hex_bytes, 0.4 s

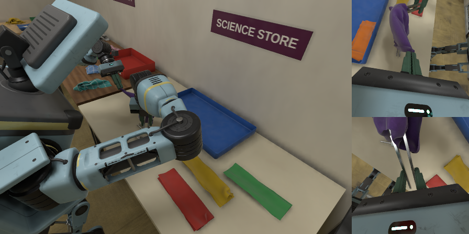R -112 542 651, 0 100 9, 100 0 2, 22. L -262 479 847, 45 70 -55, -78 0 -63, 2. Base. Camera 714, 1 62 79, 100 -2 0

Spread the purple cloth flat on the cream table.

8367FD7FD7D07BCB07E028158018558147FF7EFFFF800800800
